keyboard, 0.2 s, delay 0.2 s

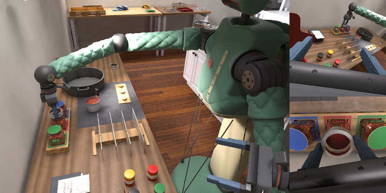R -441 645 814, 0 100 0, 46 0 -89, 69. L 198 425 349, -88 18 45, 42 -14 89, 110. Base. Camera 784, 1 56 83, 100 -2 0

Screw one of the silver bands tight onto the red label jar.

R> f5 x14
